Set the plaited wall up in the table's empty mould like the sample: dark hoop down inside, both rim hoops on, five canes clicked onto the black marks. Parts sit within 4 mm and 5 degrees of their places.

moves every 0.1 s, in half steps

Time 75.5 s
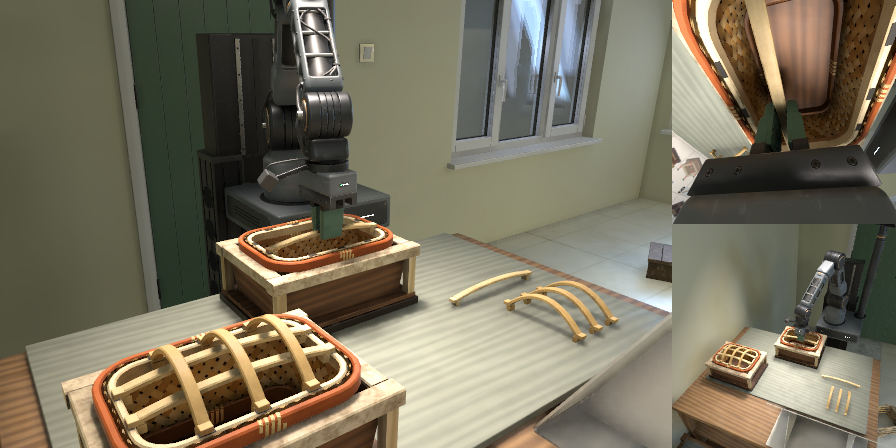C519 R497581463500600500442501582011e480476525

R500518500
R500520498
R500522498
hold
hold
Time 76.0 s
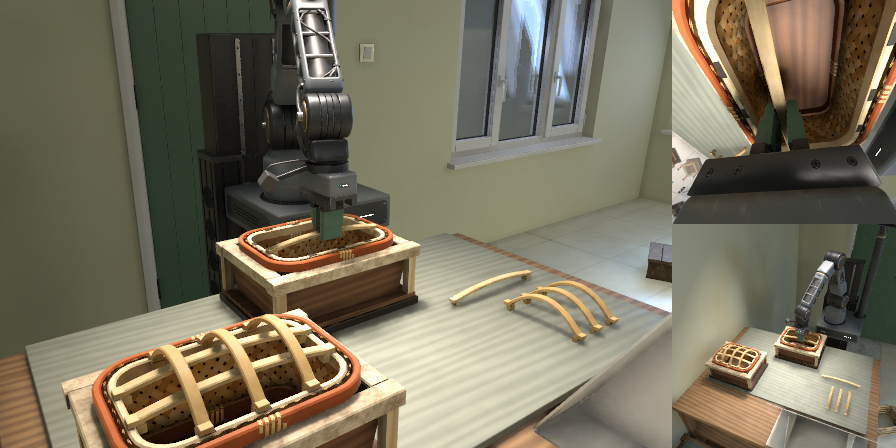C519 R497581463500600499442501582011e481476524

R500512500502498500510
R500504500
R500502500
R500502498500500500500
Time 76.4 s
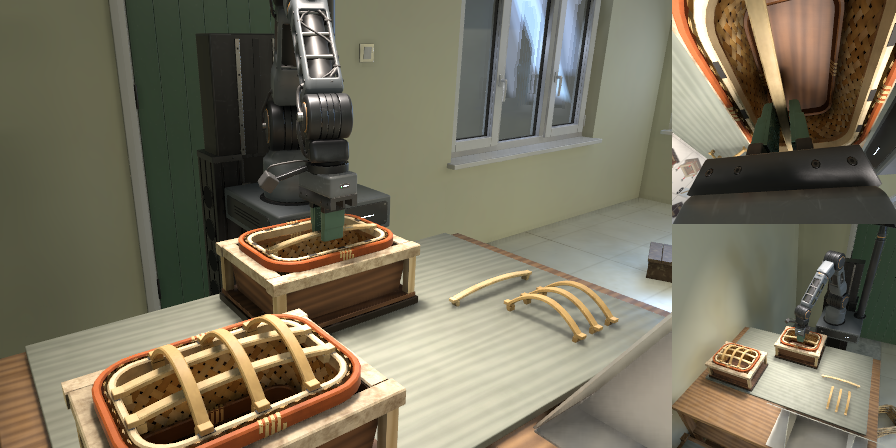C519 R497582463500600500442500581020e481476524

hold
R498498500
hold
hold
hold
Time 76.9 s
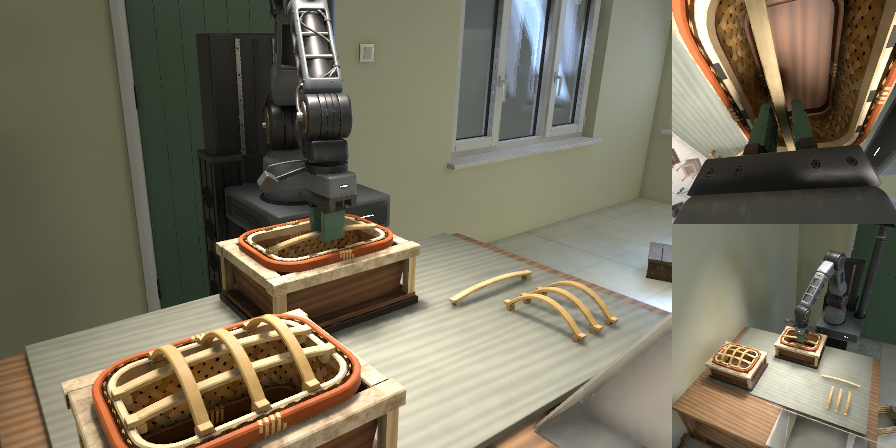C519 R496581463500600500442500581021e481476524

R502482500500500500507
R506460500500500500515
R524442504
R550438508
